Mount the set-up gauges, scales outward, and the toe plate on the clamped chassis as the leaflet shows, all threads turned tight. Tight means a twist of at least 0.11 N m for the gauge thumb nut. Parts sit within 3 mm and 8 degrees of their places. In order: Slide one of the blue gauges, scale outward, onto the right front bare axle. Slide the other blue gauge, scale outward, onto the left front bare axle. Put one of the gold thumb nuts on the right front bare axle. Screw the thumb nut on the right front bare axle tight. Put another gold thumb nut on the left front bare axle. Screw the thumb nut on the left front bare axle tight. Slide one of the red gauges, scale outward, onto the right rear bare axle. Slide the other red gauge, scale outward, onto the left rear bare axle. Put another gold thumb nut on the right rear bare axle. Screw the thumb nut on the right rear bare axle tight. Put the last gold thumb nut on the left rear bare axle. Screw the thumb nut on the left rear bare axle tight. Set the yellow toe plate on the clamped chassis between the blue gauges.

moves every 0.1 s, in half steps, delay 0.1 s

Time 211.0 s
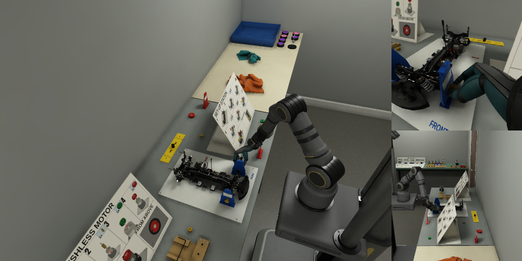C543 R539754452494573432410525535005t514528604i513553605m505537557e578651434

R490510502459502393500m500500498
R493508499466502412500m500500498
R495506498475500437500t501516494i496485494
R498502496490500478500t500506498i498495498m500500501
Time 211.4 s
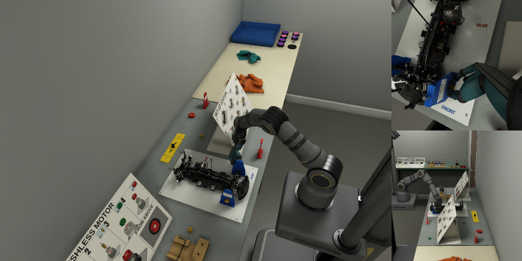C543 R538755453532547418444579524005t513527604i520551605m505537554e562661430

R505498496507500519500t501500500i501501500
R509494496523500558500t501499500i504501500
R512492497533500584500t501499500i502502500
R512490497542500604500t500498500i501502500
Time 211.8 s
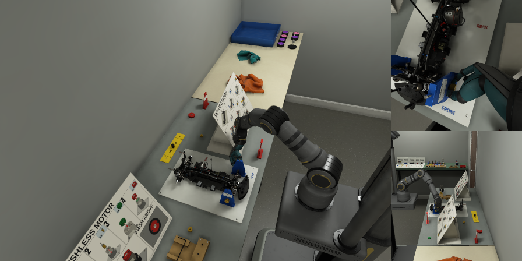C543 R539755452521559422429564529008t514524604i519554605m505537556e566656430

R513490499547500615500t499496500i500503501m500500501
R516494497549500620500
R515498495552500621500t499502500i496503500m500500507
R513502494550502616500t499505501i493498500
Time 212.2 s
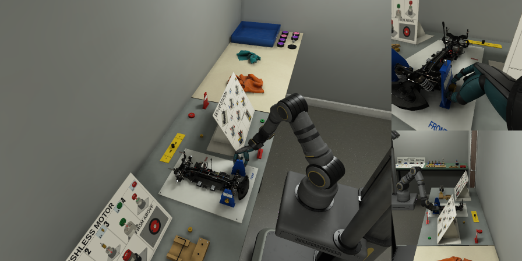C543 R539754452477576439407502537013t513521604i519557606m505537557e579650435

R511506495547504606500
R509508496538502586500t500503500i497496500
R507506497527502562500t500504499i500496499
R502502499508500523500t501512496i502489496m500500498
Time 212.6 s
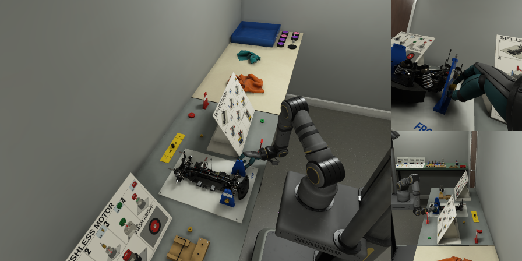C543 R540754451432561459427439530008t513526605i513555606m505537563e588664451

R496498502492500482500t502518494i503483494m500500497
R492494506476498443500t502521492i503480492
R489492510466498417500t502521491i503480492m500500497
R487494510458500396500t502522491
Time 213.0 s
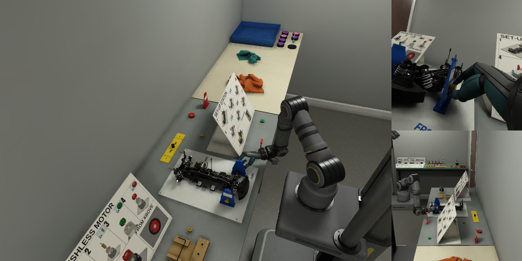C543 R540754452441567454419451533005t513528604i513553605m505537560e588664450

R485498511452500383500m500500497
R485502509451502375500
R484506508453502374500
R487508506456502382500t501521492m500500498
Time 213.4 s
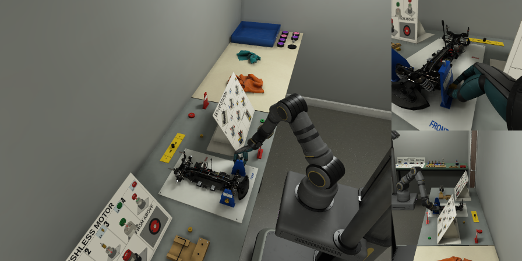C543 R539754452494573432410525535004t514528604i513553605m505537557e578651435

R488510503461502392500
R492510502468500411500
R496510500475500432500t501521491m500500498
R499506498484500461500t501521492i503482493
